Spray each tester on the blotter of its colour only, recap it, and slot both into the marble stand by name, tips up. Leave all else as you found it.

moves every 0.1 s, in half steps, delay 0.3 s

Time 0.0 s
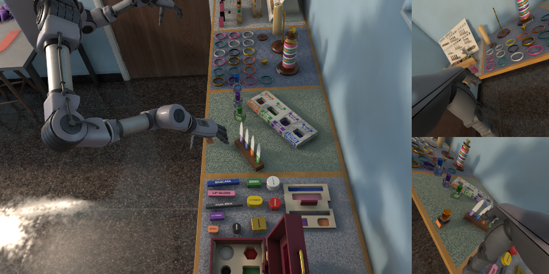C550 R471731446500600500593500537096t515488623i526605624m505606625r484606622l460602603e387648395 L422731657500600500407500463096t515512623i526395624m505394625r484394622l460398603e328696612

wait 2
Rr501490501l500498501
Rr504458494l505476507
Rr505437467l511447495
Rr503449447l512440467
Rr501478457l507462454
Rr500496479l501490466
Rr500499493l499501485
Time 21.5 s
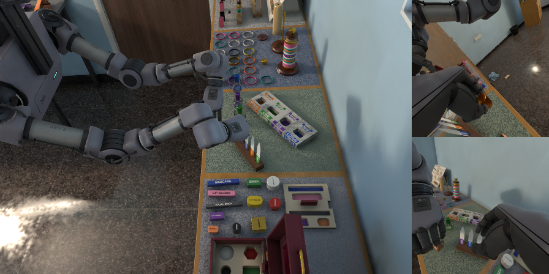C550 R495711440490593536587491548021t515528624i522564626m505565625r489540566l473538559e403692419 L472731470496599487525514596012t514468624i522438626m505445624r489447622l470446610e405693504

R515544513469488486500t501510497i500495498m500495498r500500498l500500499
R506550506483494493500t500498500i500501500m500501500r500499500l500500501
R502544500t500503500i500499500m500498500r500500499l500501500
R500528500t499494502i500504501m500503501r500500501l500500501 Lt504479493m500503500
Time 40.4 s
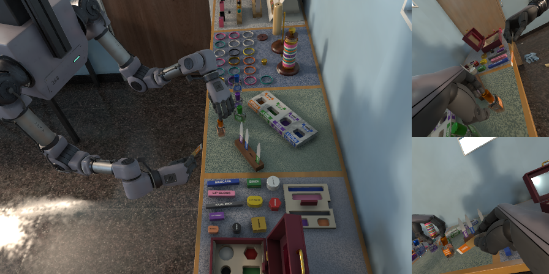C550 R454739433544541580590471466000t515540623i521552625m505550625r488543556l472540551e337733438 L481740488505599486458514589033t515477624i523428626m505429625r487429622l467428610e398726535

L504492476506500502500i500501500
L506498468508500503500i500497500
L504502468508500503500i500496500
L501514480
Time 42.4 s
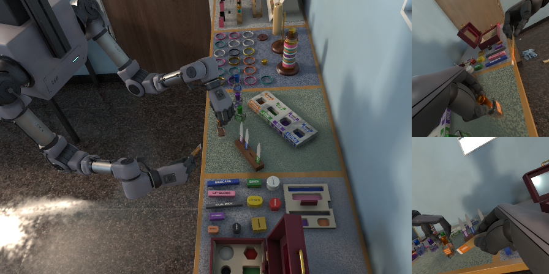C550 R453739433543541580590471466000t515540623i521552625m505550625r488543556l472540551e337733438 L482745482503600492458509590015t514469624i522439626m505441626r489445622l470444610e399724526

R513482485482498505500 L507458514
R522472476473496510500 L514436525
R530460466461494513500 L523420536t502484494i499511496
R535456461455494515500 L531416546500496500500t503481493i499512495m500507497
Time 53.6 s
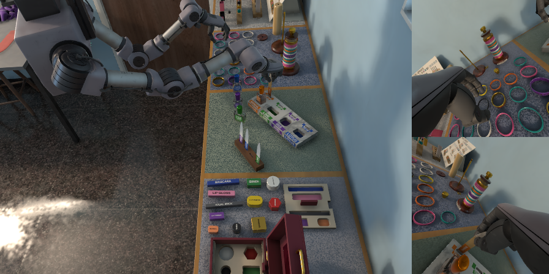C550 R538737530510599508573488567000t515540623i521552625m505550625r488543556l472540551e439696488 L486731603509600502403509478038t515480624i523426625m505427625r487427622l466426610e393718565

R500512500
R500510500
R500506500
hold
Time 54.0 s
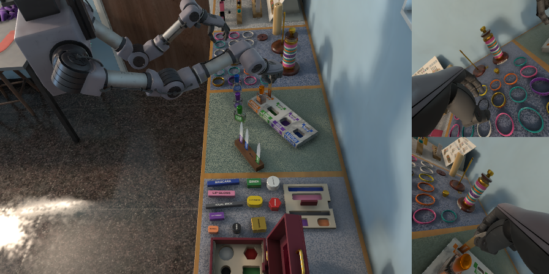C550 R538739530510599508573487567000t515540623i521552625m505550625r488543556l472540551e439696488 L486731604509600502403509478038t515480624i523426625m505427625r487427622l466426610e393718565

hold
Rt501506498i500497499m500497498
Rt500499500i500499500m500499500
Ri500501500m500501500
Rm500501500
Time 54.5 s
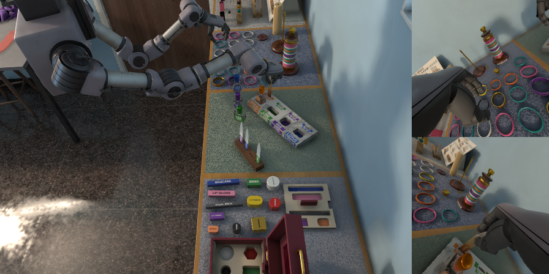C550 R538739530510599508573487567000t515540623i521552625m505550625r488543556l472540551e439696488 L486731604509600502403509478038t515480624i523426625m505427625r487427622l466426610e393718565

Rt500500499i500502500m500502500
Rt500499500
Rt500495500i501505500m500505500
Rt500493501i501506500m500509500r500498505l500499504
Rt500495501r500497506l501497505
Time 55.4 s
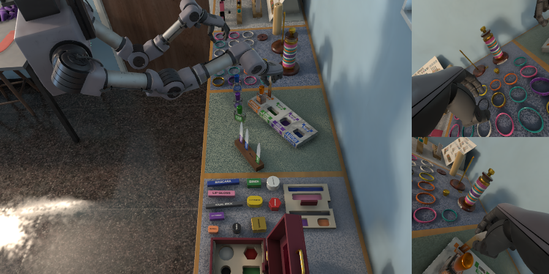C550 R538740530510599508573488567014t515532624i522560625m505561626r489540562l473538556e439696488 L486731604508600502403509478038t515480624i523426625m505427625r487427622l466426610e393718565

R488440507511502509500l500500501 L575504455
R475424518523504520500t500497500i500503500m500503500 L598506439
R460430525538508533500t500494500i501506500m500506500 L606504436
R444454534551510542500 L585504448
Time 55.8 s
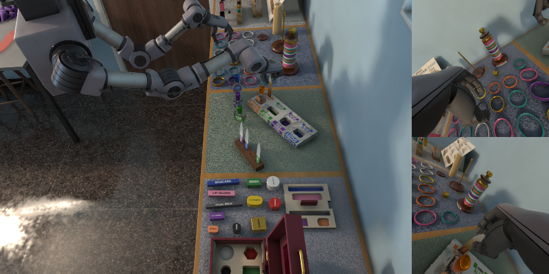C550 R537733531507599510574488566018t515531624i522563625m505563626r489540566l473538559e439696488 L494731599508600502403509478038t515480624i523427625m505427625r487427622l466426610e399714562

R436488537556510548500 L550502468
R435512539558510548500 L519502485
R435526539558510550500
R435532539558510548500
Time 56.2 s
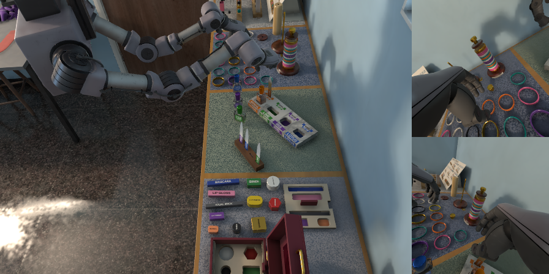C550 R528723537488592536580488559028t515525624i522569625m505569626r489540566l473538559e439698486 L510732589508600502403508478038t515480624i523427625m505427625r487427622l466426610e408705558

R438530536555510546500
R448526530547508537500
R465518520532506526500
R483508511517502513500 L502500500
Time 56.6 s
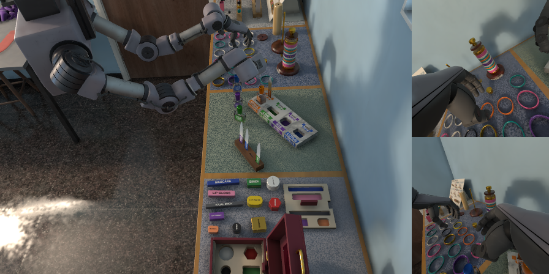C550 R512727547463559572587496548029t515525624i522569625m505569626r489540566l473538559e431710480 L512732588508600502403509478038t515480624i523427625m505427625r487427622l466426610e410703557

hold
hold
hold
hold
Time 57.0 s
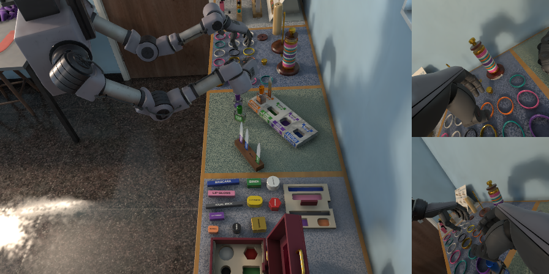C550 R507729550458542581589500546029t515525624i522569625m505569626r489540566l473538559e427714478 L512732588508600502403509478038t515480624i523427625m505427625r487427622l466426610e409703557

B499501497
B497504489
B494508476
B490512463
L498502500 B487517451
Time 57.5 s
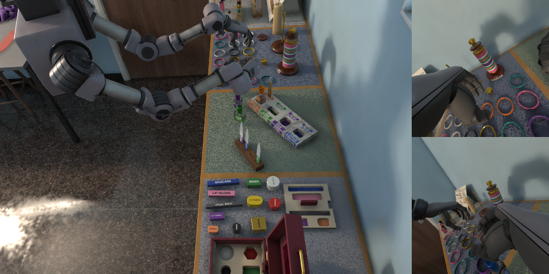C550 R507728549459542581589500545029t515525624i522569625m505569626r489540566l473538559e426714478 L512732586509600502403509479038t515480624i523427625m505427625r487427622l466426610e410703557

B485521440
B483524433
B482526426
B481528421
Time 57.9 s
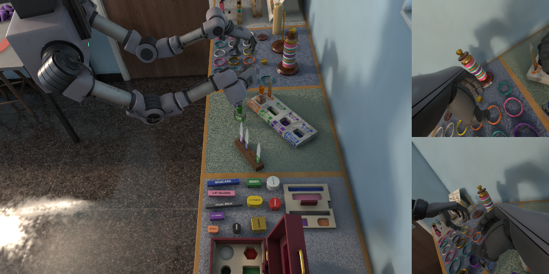C550 R506728535468543585594500535029t515525624i522569625m505569626r489540566l473538559e419714474 L515732572509600501401509490038t515480624i523427625m505427625r487427622l466426610e410703555

B480528419
B480528419
B480528420
B482526425
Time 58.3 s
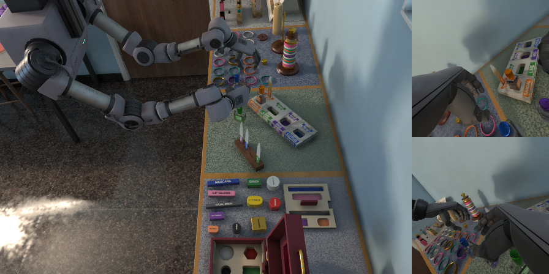C550 R497729507489542590599500512029t515525624i522569625m505569626r489540566l473538559e397714468 L515732541509600499401509514038t515480624i523427625m505427625r487427622l466426610e409703548

B483524432
B485521440
B487517450
B490513461
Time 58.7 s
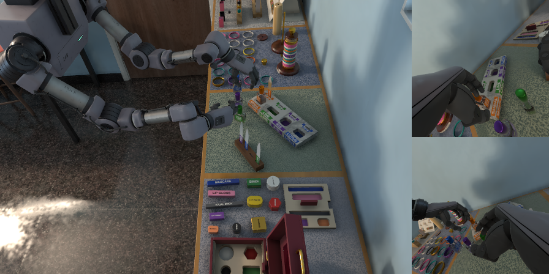C550 R486729486507542590600500492029t515525624i522569625m505569626r489540566l473538559e382714467 L510732516508600498406508532038t515480624i523427625m505427625r487427622l466426610e407703544

B493509473
B497504487
hold
hold
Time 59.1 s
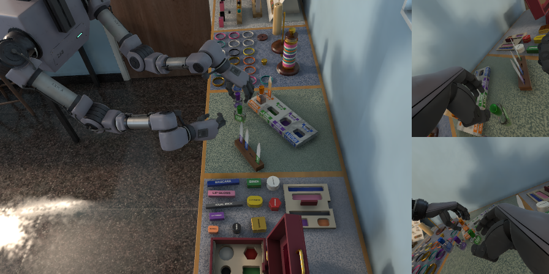C550 R475729472520542588598500478029t515525624i522569625m505569626r489540566l473538559e367714469 L503732498508600497411509545038t515480624i523427625m505427625r487427622l466426610e405703540

hold
hold
hold
hold
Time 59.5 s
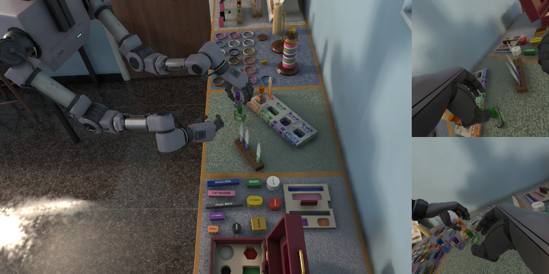C550 R475729471520542588598500478029t515525624i522569625m505569626r489540566l473538559e367714468 L503732497508600496412509546038t515480624i523427625m505427625r487427622l466426610e405703540

Rt500497500i500502500m500502500 L500520506t500498500i500502500m500502500r500503500l500501500
Rt500494500i500505500m500505500 L501542510t501498500i500501500m500501500l501503500
L501562512t501490499i500504500m500502500r500502500
L501564510t500498500i500502500m500502500r500502500l500501500
L500550506t500497500i500504500m500505500r500505500l501503500
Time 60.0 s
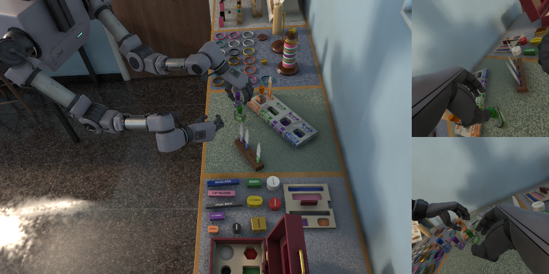C550 R475728471520542588598500478032t515523624i523570625m505570626r489540566l473538559e367714468 L503735498508600496412509546036t515479624i523427625m505428625r487428622l466426610e404704541

L500526502t500499501i500504500m500505500l501504500
L500508500i500504500m500505500r500505500l501504500
L500502500t500497500i500504500m500505500r500505500l501505500
Lt500496500i500504500m500505500r500505500l501506500
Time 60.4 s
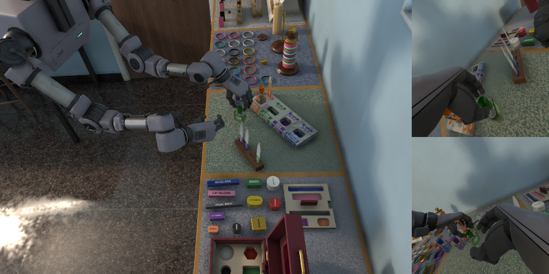C550 R475729472520542588598500478040t515519624i523574625m505574626r489540566l473538559e367714468 L503745500508600496412509546029t515474624i523430625m505430625r487431622l467429610e404706543

Lt500496500i500504500m500505500r500505500l501506500
Lt500496500i500504500m500505500r500505500l501506500
Lt500501500i500504500m500500499r500505500l501506500
Li500505500m500499500r500505500l501507500
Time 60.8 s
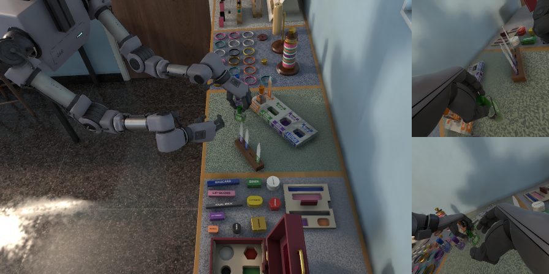C550 R475729472520542588598500478040t515519624i523574625m505574626r489540566l473538559e367714468 L503746500508600496412509546019t515471624i522436625m505437625r488438622l468436610e403707543

Lt500490498i500503499m500503499r500502500l501502500
Lt501480494i500506497m500506498
Lt501483496i500504498
Lt502484495i499507498m500506498
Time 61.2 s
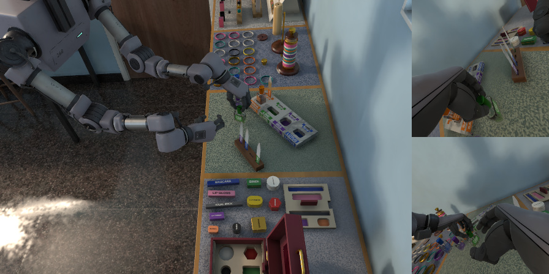C550 R475729472520542588598500478040t515519624i523574625m505574626r489540566l473538559e367714468 L503746500508600496412509546018t515472625i522440626m505438625r488444622l470444610e403707543

L500498500500502500500i499509497m500507497
L496490500500506500500
L492480501500514500500
L482470501500532500500
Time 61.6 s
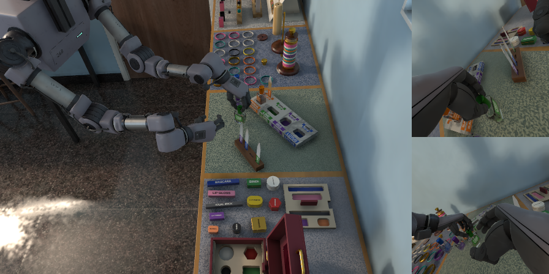C550 R475729472520542588598500478040t515519624i523574625m505574626r489540566l473538559e367714468 L503746500508600496412509546015t515468624i522438625m505438626r488444622l470443610e403707543

L472468502500550500500
L464478505500562500500t503482494i499509497m500508497
L460492503498566500500t503480493i499510497
L460498503498568500500t504477492i499512496m500509497
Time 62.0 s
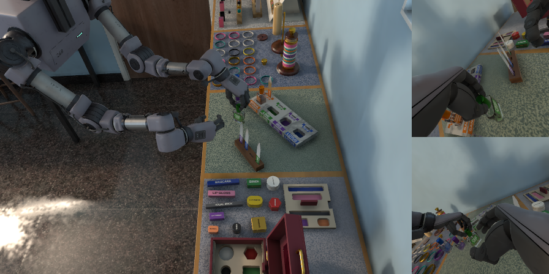C550 R475729471520542588598500478040t515519624i523574625m505574626r489540566l473538559e367714468 L500742500507600495420509559015t515468624i522439625m505438625r488444622l470443610e404708545

L460498503500568500500
R502506504 L460498503500570502500t503478492
R503516510 L460500503500568502500m500510496
R508542528 L464508503498560502500
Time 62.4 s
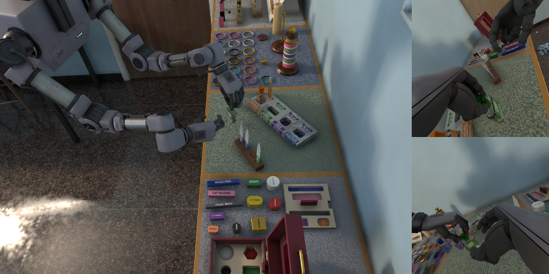C550 R474729472520542588598500478040t515519624i523574625m505574626r489540566l473538559e367714468 L492740500505600492455509589014t515467624i522439625m505438626r488444622l470443610e406709551

R513568545 L470518502498552500500
R518590561 L480524503500534500500
R521598569 L490526503500516502500
R521594575 L498520500
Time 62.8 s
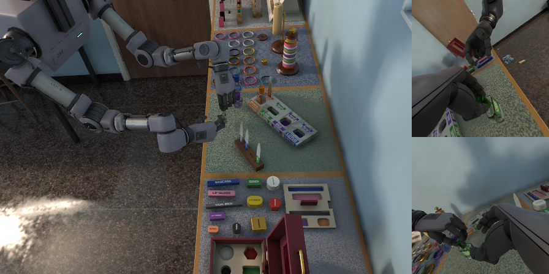C550 R476734475520542588598500478040t515519624i523574625m505574626r489540566l473538559e368714471 L484741500501600490498510600014t515467624i522439625m505438626r488444622l470443610e411706554

R519580575 L502512500
R517552565 L502504500
R514528551t500502500i500498500m500498500
R508510531t500505500i500495500m500494500
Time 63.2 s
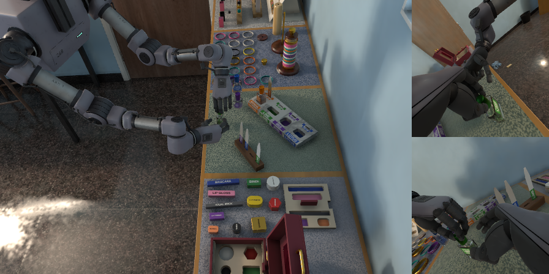C550 R479751487520542589598500478040t515519624i523574625m505574626r489540566l473538559e371711475 L482746501499600490509510599014t515467624i522439625m505438626r488444622l470443610e412706554

R505504518
R502502506t500504500i500495500m500494500
Rt500503500i500495500m500494500
Rt500503500i500495500m500494500
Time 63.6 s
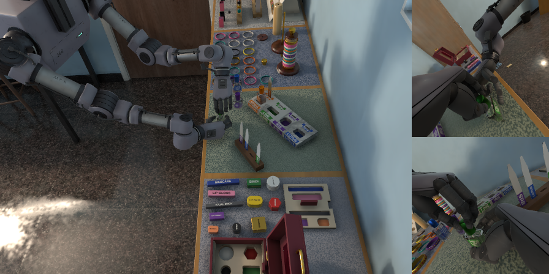C550 R482758499520542588598500478036t515521624i523572625m505572626r489540566l473538559e376706478 L482746501499600490509510599014t515467624i522438625m505438626r488444622l470443610e412706554

Rt500503500i500495500m500494499
Rt500504500i500495500m500494499
Rt500504500i499495500m500499499
Rt500504501i500500499
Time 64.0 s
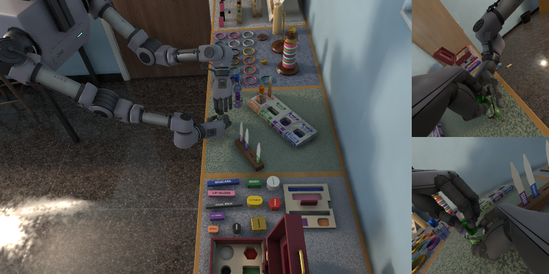C550 R482759499520542588597500478023t515526624i522565625m505564626r489540566l473538559e376706478 L482746501499600490509510599014t515467624i522438625m505438626r488444622l470443610e412706554

Rt501504499i500497499m500496499
Rt501513496i499492497m500491497r500500498l500500498
Rt502521492i499487496m500487495r500500497 Lt504479492m500511495
Rt504533486i498482493m500483491l500500497 Lt506468485i498519492m500514493
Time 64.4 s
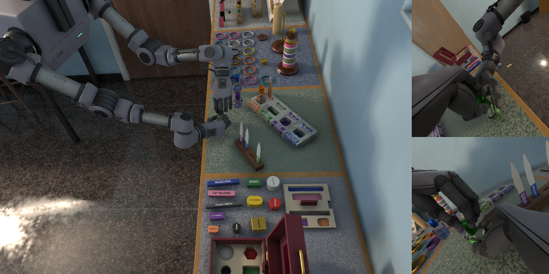C550 R482759499520542588598500478020t515528625i522563625m505563625r489540566l473538559e376706478 L482746501499600490509510599014t515467624i522439625m505438626r488444622l470443610e412706554

Rt505540480i498478491m500479489r500500497 Lt507461479i498523490m500516492
Rt506540479i498478490m500479488r500500497l500500498 L500498500t506459478i498525489m500517492l500501500
Rt506541478i498476490m500477488l500500498 Lt506460478r500501500
Rr500500497l500500498 L500494500m500518492
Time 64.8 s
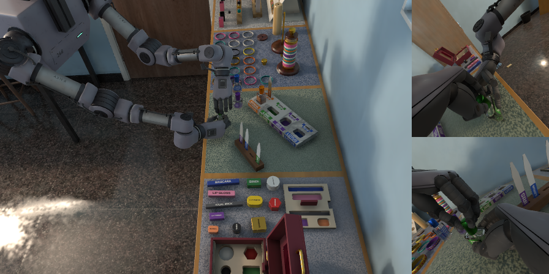C550 R482759499520542588598500478016t515530624i522562625m505561625r489540563l473538557e376706478 L482746501499600490509510599013t516466624i522438625m505438626r488444622l470443610e412706554

Rl500501498 L500488500
L500482498
Ri498477490r500501498l500501498 L500476498
R498506500500498502500 L502472498
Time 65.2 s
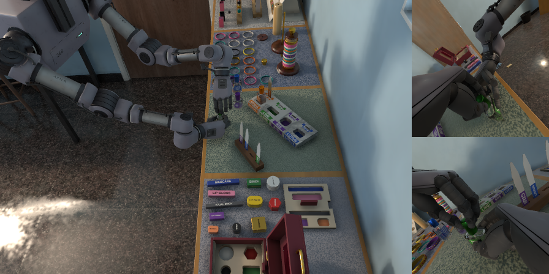C550 R482759499520542588597500478015t515531624i522561625m505561625r489540559l473538554e376706478 L482746501499600490509510599013t515466624i522438625m505438626r489445622l470444610e412706554

L502468498
Rt503523492i499488496m500488495 L500476502
Rt501500500i500499500m500499500r500499501l500500501 L498474502
Rt501499500i500501500m500500499 L498472502t506467484i498521491m500517491
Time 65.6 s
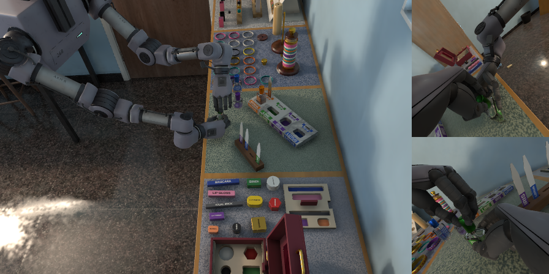C550 R482759499520542588598500478015t514530624i522561625m505560625r488541557l473539552e377706478 L482742501499600490509510599012t515466624i522439625m505438626r489445622l470444610e412705554

R500500500 L500476500t505472488i499518492m500515492
Rt500501500i500501500m500501500 L500488500
Rt500500499i500501500m500501500 L500496500i499518493m500515493
Rt500497500i500505500m500505500
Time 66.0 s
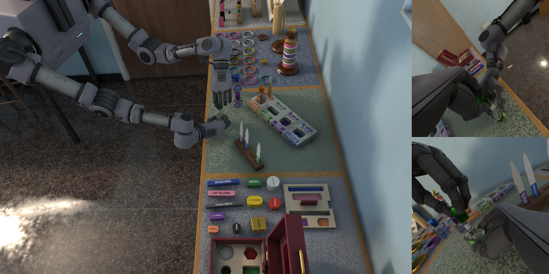C550 R482759499519542589598500479019t515527624i522562625m505561625r489540558l473539553e377705478 L482736501499600490509510599013t515466624i522439625m505438626r489445622l470444610e413704553

Rt500494500i501508500m500510500r500500504l500499503
Rt500492500i501510500m500510500r500500505l500499505 L500500500
Rt500495500r500500506l500499505
Rt500498500r500500504
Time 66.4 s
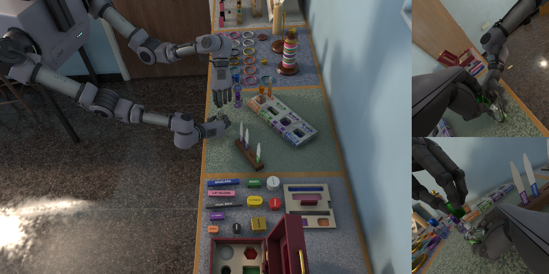C550 R482759499519542589598500479025t515525624i522565625m505565625r489540558l473539553e377705478 L482735501499600490509510599013t516467624i522439625m505439626r489445622l470444610e413704553

R500498498r500500503l500500502 L496500498500502500500t503475490i499515494m500513494
R500498494 L490498497500504500500t503478492i499514495m500512495
R495496482t500501500 L474496494498510500500t503480493i499513496
R490490467 L451494489496520500500t503481493i499512496m500511495
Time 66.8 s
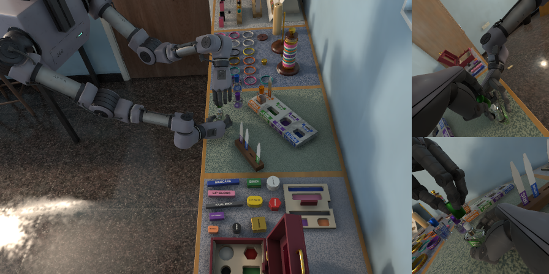C550 R482759499519542589598500479039t515519624i523573625m505573625r489540564l473538558e377705478 L482735501499600490509510599013t516467624i522439625m505439626r489445622l470444610e413704553

R480474443496502500500 L433492487496526500500t502482494i499511496
R471454424488502503500 L427492485496528502500t502481493
R459436407478504508500 L439494488496524502500t502479493i499512496
R450418393467506510500 L459494493498516502500t502477491i499513495m500511495
